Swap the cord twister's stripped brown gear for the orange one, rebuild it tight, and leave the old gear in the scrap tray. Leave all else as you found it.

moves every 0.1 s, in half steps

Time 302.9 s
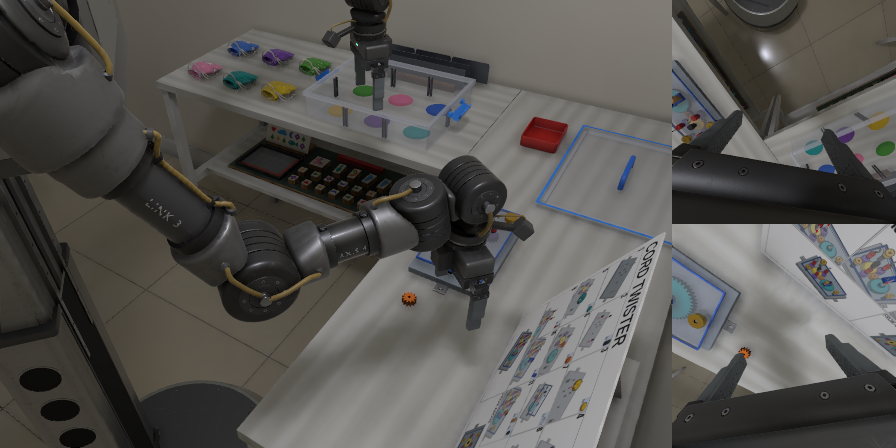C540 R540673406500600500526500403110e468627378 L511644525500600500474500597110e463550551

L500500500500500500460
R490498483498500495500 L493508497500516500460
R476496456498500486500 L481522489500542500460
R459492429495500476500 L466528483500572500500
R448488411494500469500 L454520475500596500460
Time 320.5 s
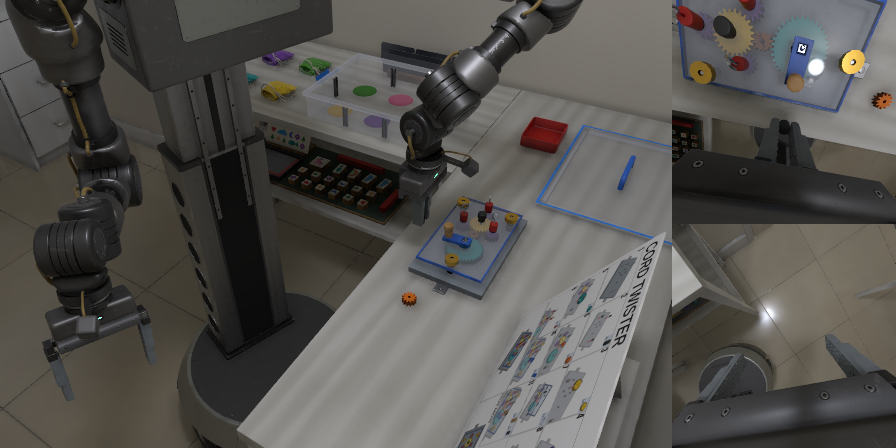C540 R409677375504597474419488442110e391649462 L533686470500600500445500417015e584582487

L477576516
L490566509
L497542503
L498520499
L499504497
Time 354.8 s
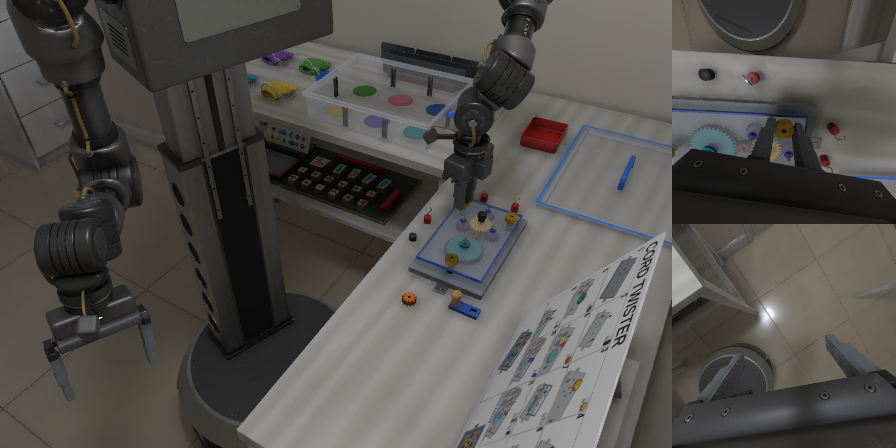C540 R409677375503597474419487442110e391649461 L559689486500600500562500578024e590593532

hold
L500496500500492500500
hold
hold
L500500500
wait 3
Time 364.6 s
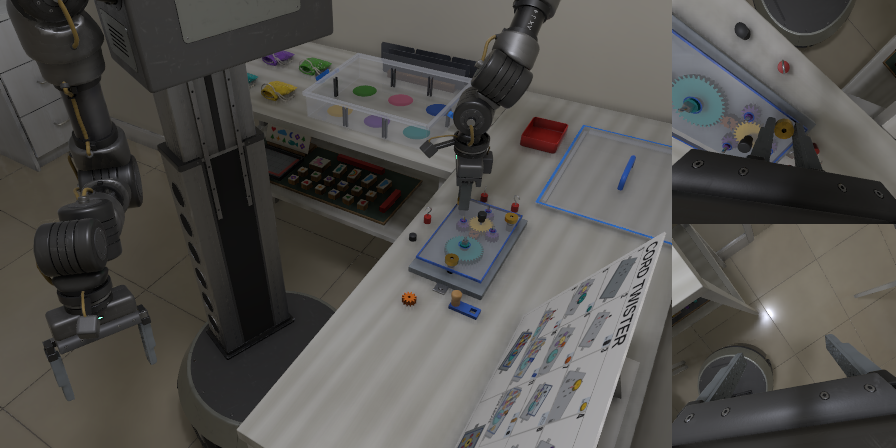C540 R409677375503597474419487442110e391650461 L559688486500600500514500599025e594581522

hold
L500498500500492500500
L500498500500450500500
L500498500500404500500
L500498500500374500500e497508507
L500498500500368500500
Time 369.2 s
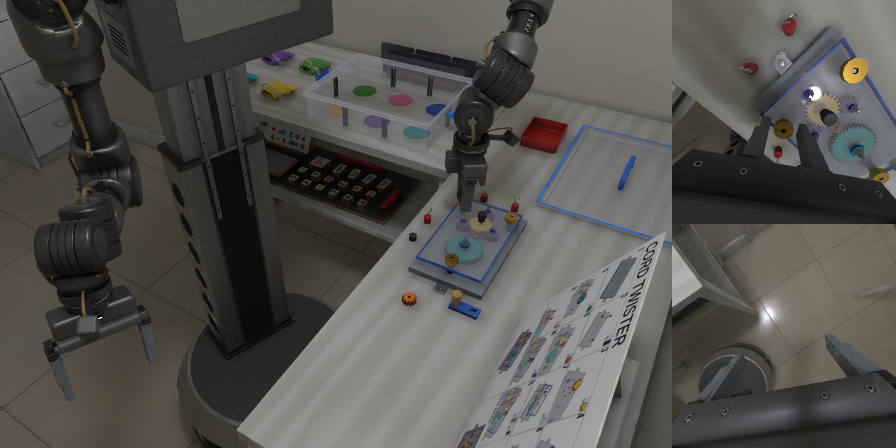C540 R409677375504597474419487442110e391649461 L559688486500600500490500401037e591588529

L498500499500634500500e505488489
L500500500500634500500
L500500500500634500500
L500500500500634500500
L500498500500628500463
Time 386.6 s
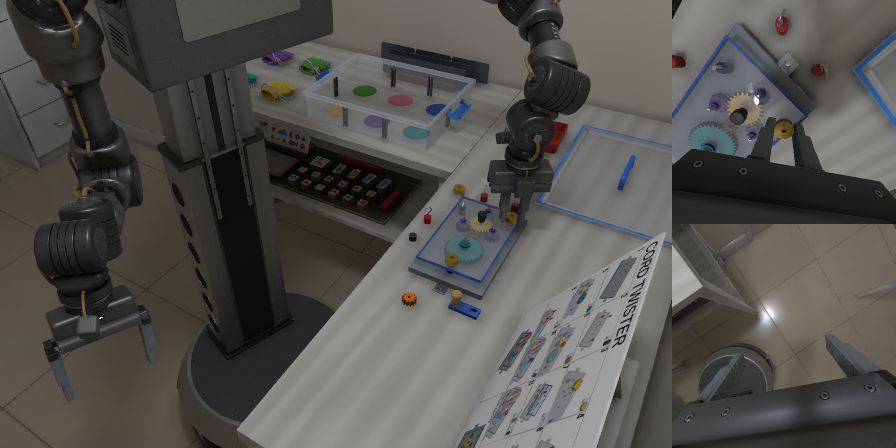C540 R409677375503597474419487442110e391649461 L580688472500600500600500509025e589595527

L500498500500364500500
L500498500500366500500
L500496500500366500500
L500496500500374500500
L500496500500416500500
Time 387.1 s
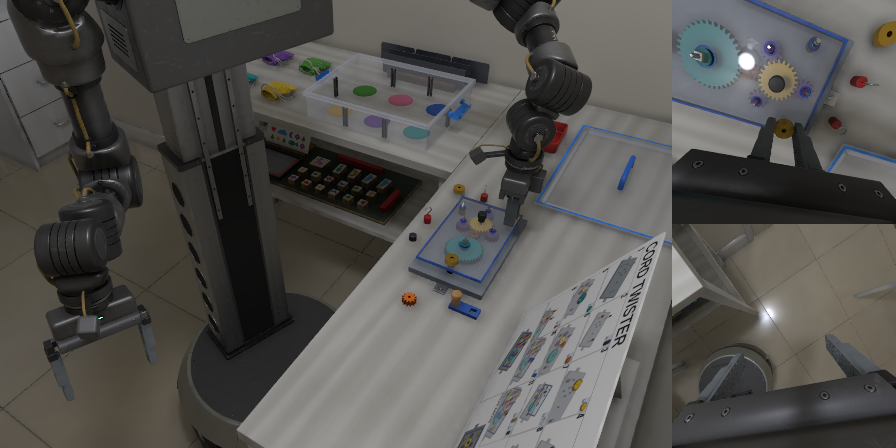C540 R409677375503597474419487442110e391650461 L580688472500600500546500589025e587598528

hold
L500496500500492500500
hold
hold
hold
L500498500500550500512
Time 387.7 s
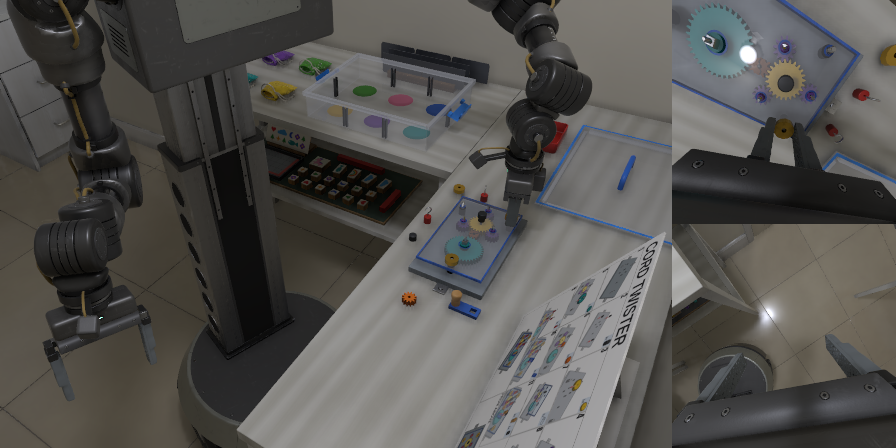C540 R409677375503597474419487442110e391650461 L580688472500600500531500595025e587599528

L500498500500600500500e508482492
L500498500500630500500
L500498500500634500500
L497500501500634500500
L500500500500636500500
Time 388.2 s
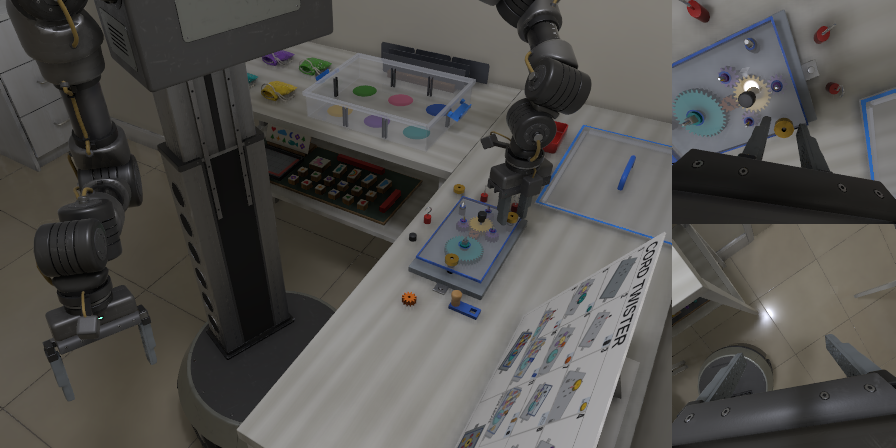C540 R409677375503597474419487442110e391649461 L580688472500600500596500528037e588595527

L499500502500634500500
L500500500500634500500e509480491
L500500500500634500500
L500500500500632500500
L500500500500634500500
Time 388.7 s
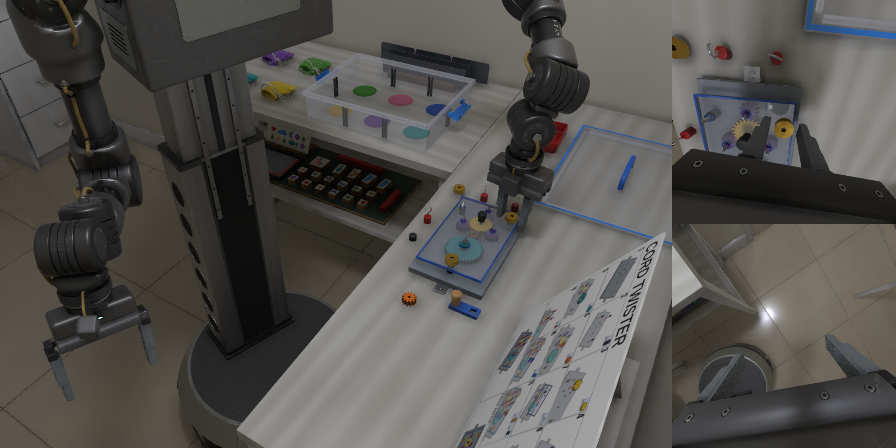C540 R409677375503597474419487442110e391649461 L580688472500600500567500426037e590591525

L500500500500636500500
L498500499500634500500
L498498499500634500500e509480491
L500500500500634500500
L500500500500634500500
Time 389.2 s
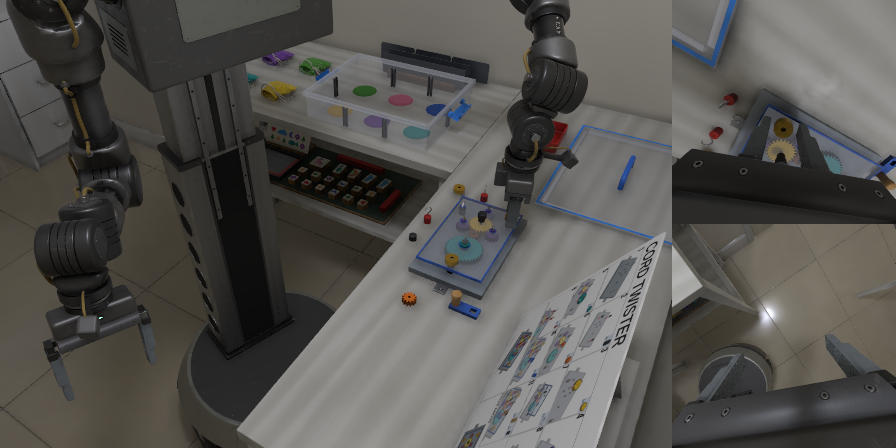C540 R409677375504597474419487442110e391649461 L580688472500600500462500408037e592588523

L500500500500634500500
L500500500500634500500
L500498500500632500500e507478490
L500500500500634500500
L500498500500634500500
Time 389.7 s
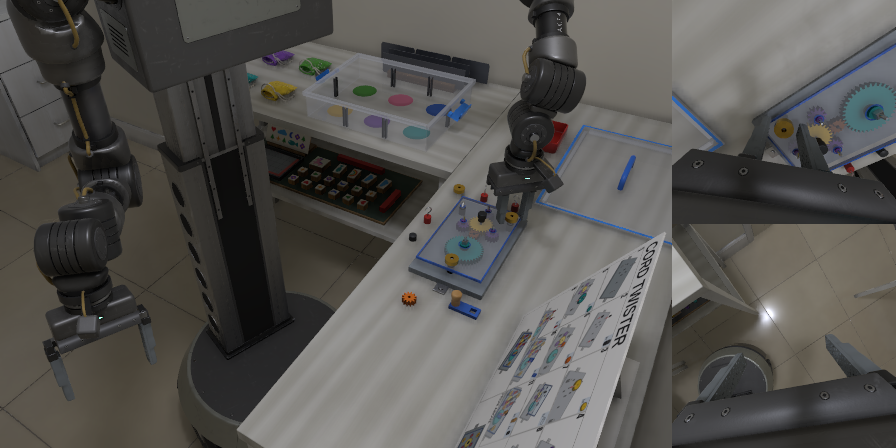C540 R409677375503597474419487442110e391649461 L580688472500600500400500494037e593583520

L500500500499634502500
L500500500499634502500
L500500500500634500500e505478485
L497500501500632500500
L500498500500626500463
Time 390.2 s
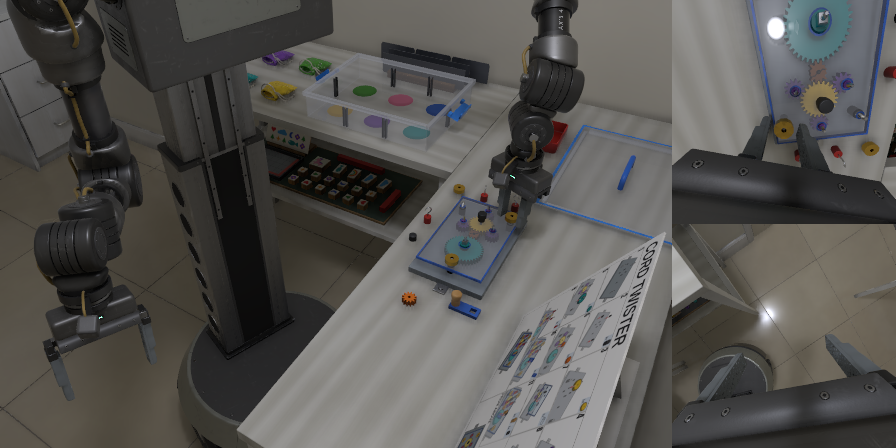C540 R409677375503597474419487442110e391649461 L580688472500600500451500587037e594579517

L500500500500584500500
L500500500500538500500
L500500500500508500500
L500500500500492500500
L500500500500450500500
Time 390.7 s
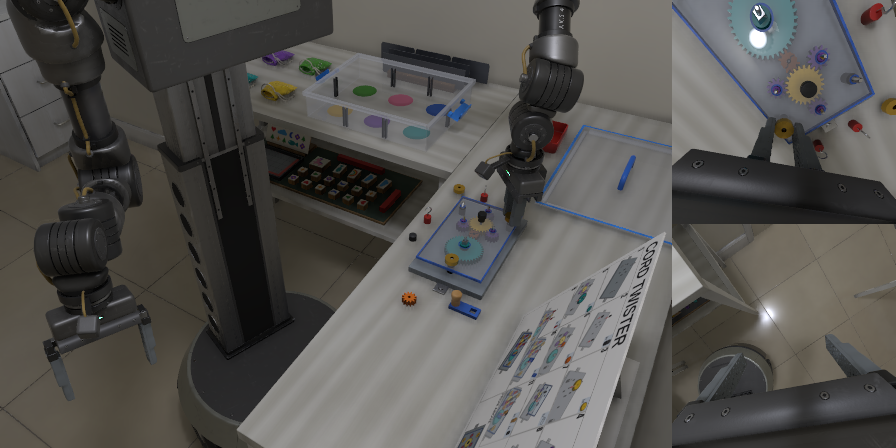C540 R409677375503597474419487442110e391649461 L580688472500600500485500599024e594578516

L500500500500404500500
L500500500500374500500
L500500500500366500500e497514512
L500500500500366500500
L500500500500366500500
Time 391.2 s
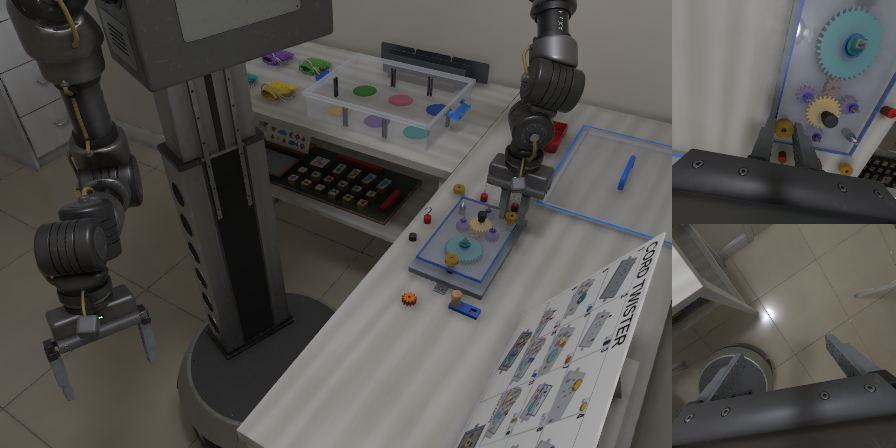C540 R409677375504597474419487442110e391649461 L580688472500600500411500545024e593581519

L500500500500366500500
L500500500500368500500
L500500500500366500500
L500500500500364500500
L500500500500366500500e497512507
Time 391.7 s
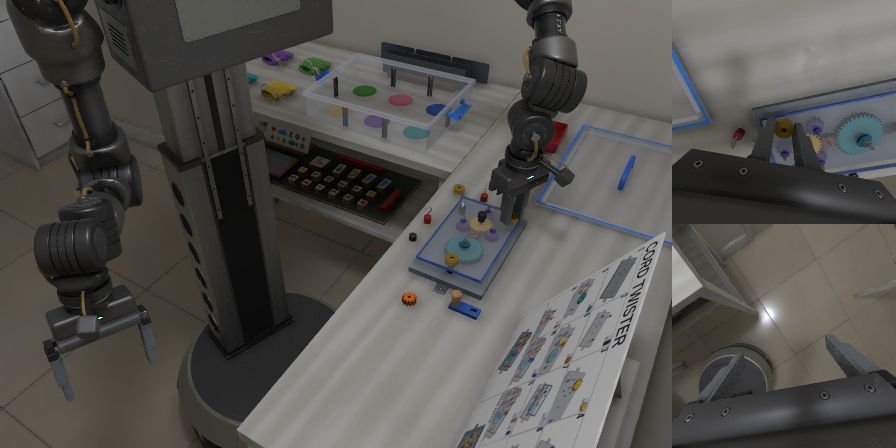C540 R409677375503597474419487442110e391649461 L580688472500600500421500439024e592586522

L500498500500366500500
L500498500500368500500
L500498500500366500500
L500498500500364500500
L500498500500366500500
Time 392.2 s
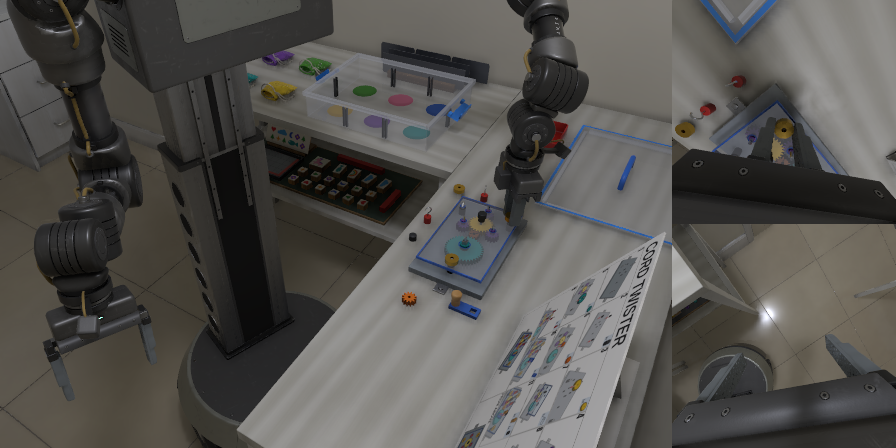C540 R409677375503597474419487442110e391649461 L580688472500600500520500402024e591590525

L500498500500366500500e495512506
L500498500500366500500
L500498500500366500500
L500498500500366500500
L500498500500366500500
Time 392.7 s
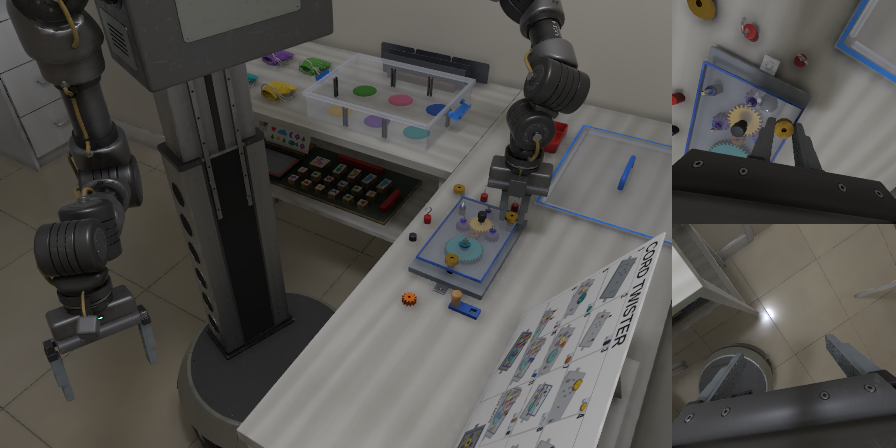C540 R409677375503597474419487442110e391649461 L580688472500600500597500476024e589594526

L500498500500366500500e495512502
L500498500500368500500
L500498500500366500500
L500498500500366500500
L500498500500374500500
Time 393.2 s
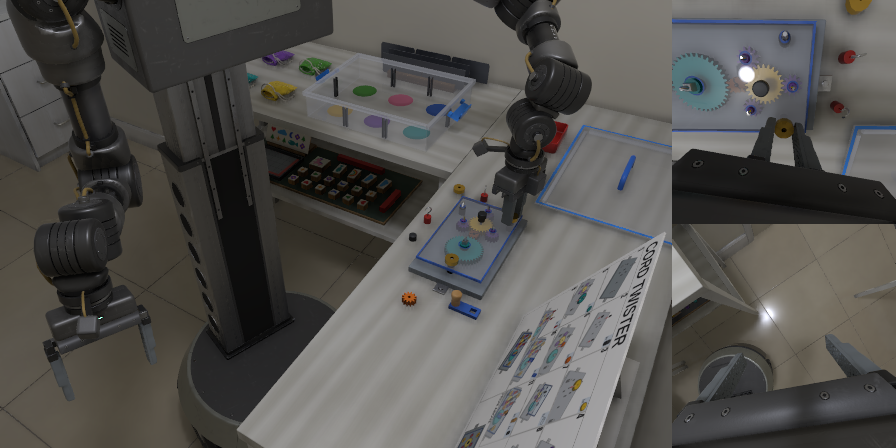C540 R409677375503597474419487442110e391649461 L580688472500600500564500577024e587597528

L500498500500416500500
L500498500500462500500
hold
hold
hold
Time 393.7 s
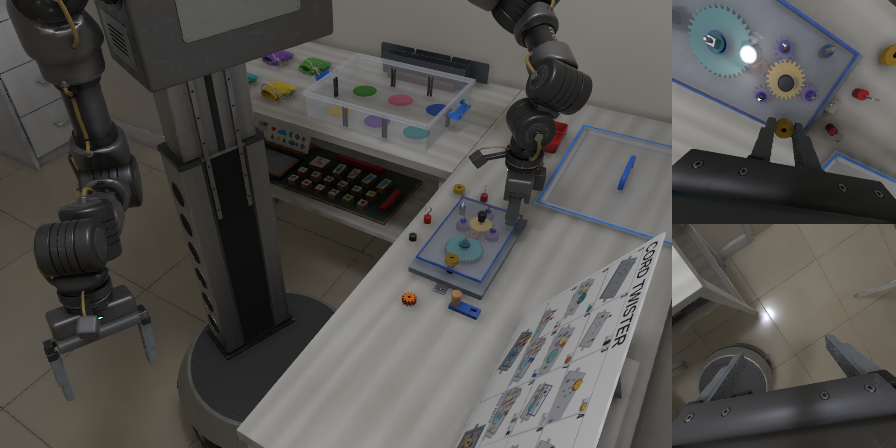C540 R409677375503597474419487442110e391649461 L580688472500600500531500595024e587599528

L500498500500550500513e507488494
L500498500500600500500
L500498500500632500500
L498500499500634500500
L497500501500634500500
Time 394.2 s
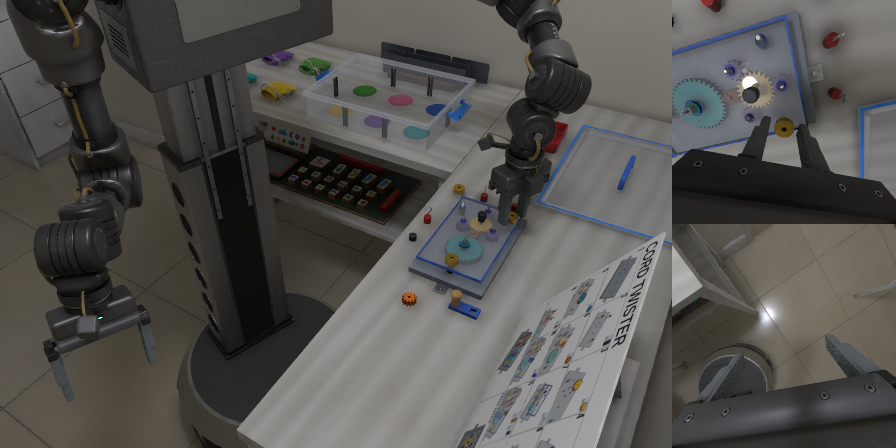C540 R409677375504597474419487442110e391650461 L580688472500600500592500538037e588596527

L499500502500634500500
L500500500500634500500e509480491
L500500500500634500500
L500500500500634500500
L500500500501634498500
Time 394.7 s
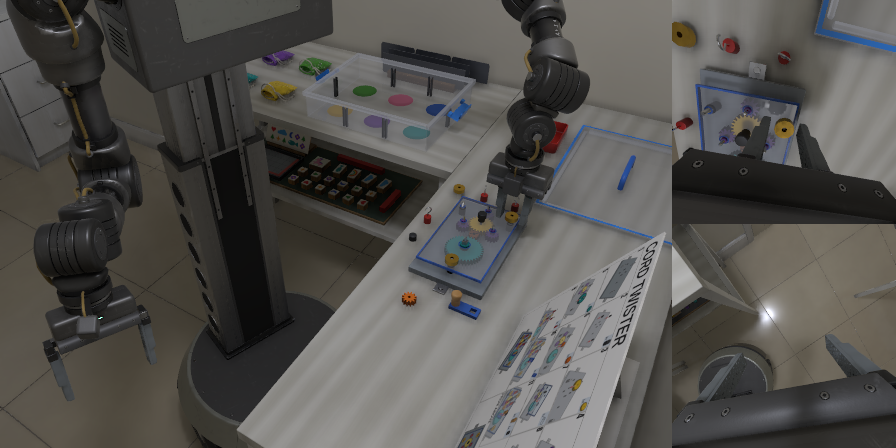C540 R409677375503597474419487442110e391649461 L580688472500600500574500433037e590592526

L500500500500634500500
L500500500500632500500
L500500500500634500500e508480492
L500498500500634500500
L500500500500634500500
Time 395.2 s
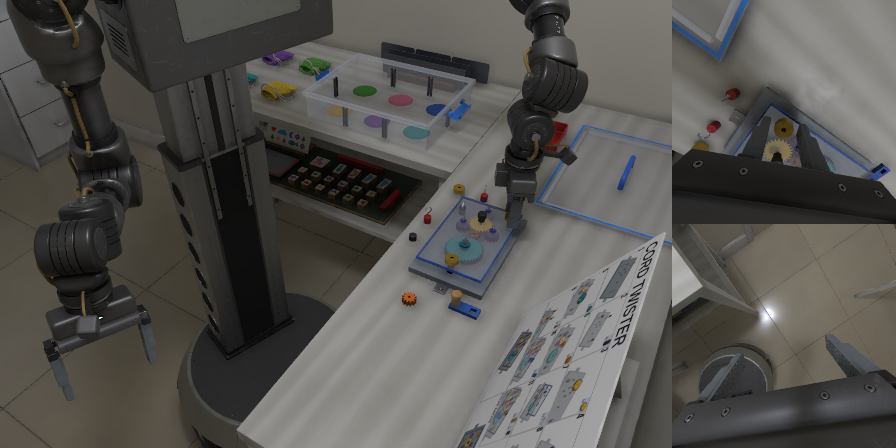C540 R409677375503597474419487442110e391649461 L580688472500600500472500404037e591588523

L500500500500632500500
L500500500500632500500
L500500500500634500500e507478490
L500500500500636500500
L500500500500636500500
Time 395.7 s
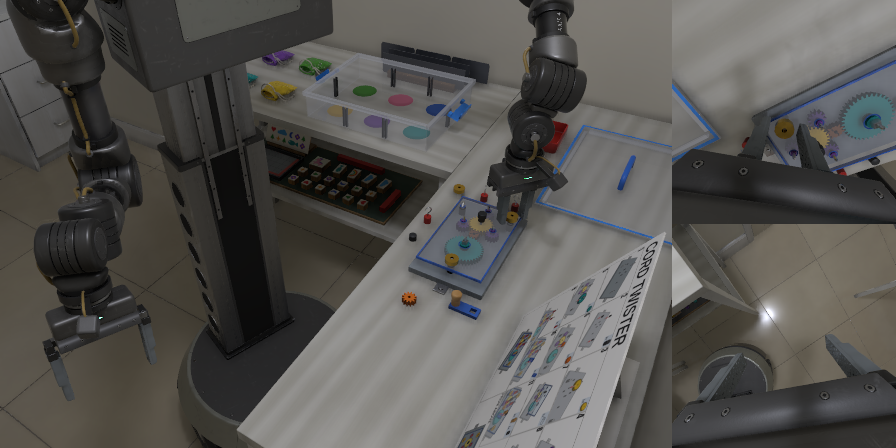C540 R409677375503597474419487442110e391649461 L580688472500600500404500472037e593584521

L498500499500634500500
L498498499499632502500
L500500500500634500500
L500500500500634500500e504478480
L499500502500634500500
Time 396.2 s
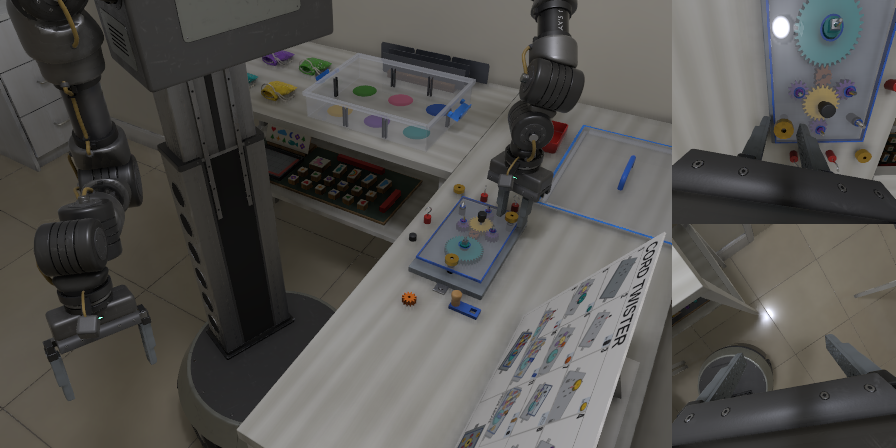C540 R409677376503597474419487442110e391649461 L580688472500600500442500581037e593580518

L500498500500626500463
L500500500500584500500
L500500500500538500500
hold
hold
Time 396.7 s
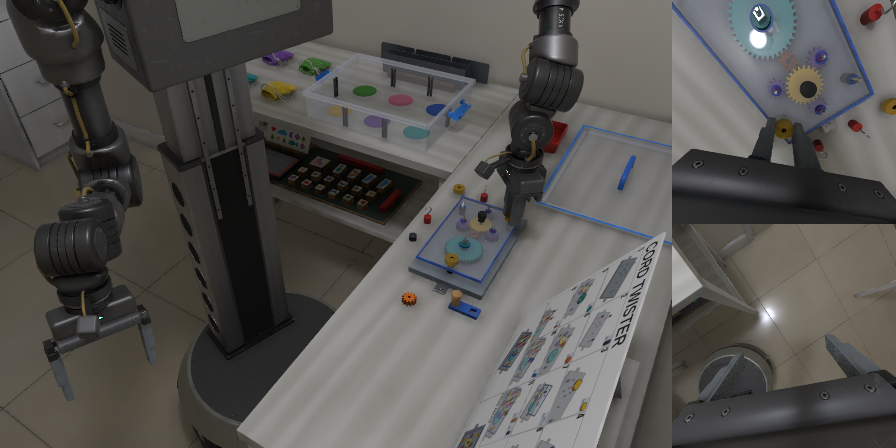C540 R409677375503597474419487442110e391649461 L580688472500600500487500599023e594578516

hold
L500500500500492500500
L500500500500450500500
L500500500500404500500
L500500500500374500500
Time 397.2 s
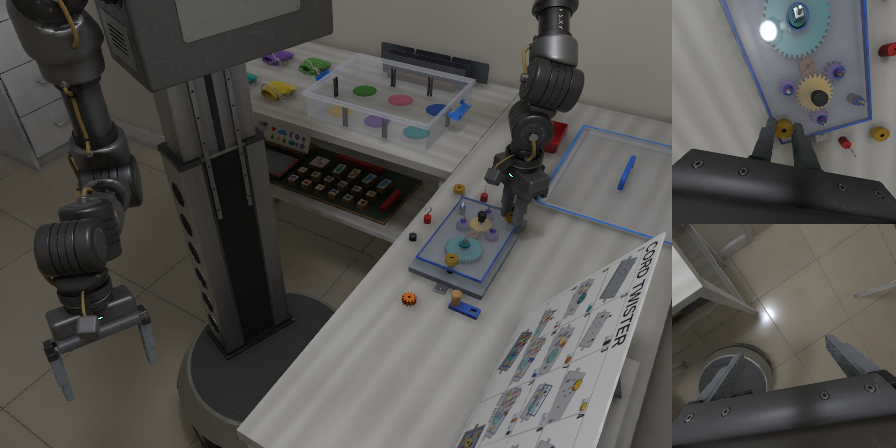C540 R409677375503597474419487442110e391649461 L580688472500600500448500586023e594579517

L500498500500366500500
L500498500500366500500
L500498500500366500500e497514512
L500498500500366500500
L500498500500366500500
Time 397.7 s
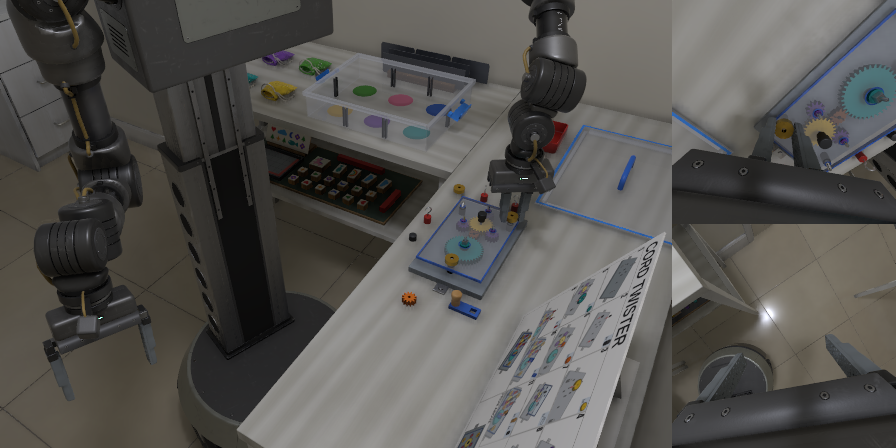C540 R409677375503597474419487442110e391649461 L580688472500600500400500490023e593583520

L500498500500366500500
L500498500500368500500
L500498500500366500500e496512509
L500498500500368500500
L500498500500364500500
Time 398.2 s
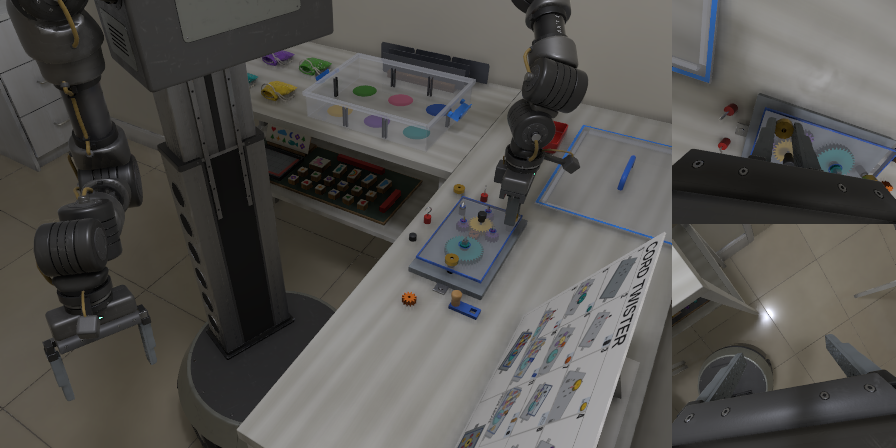C540 R409677375503597474419487442110e391649461 L580688472500600500465500406023e592587523

L498498499500364500500
L498498499500366500500
L498498499500368500500e495512506
L498498499500368500500
L498498499500368500500
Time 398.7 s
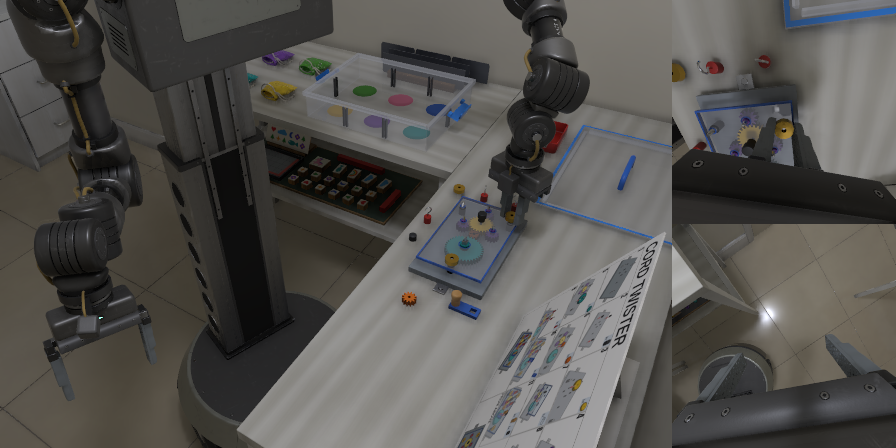C540 R409677375503597474419487442110e391649461 L580688472500600500561500420023e590591525

L498498499500366500500
L498498499500366500500
L500498500500366500500e496510505
L500498500500366500500
L500498500500366500500
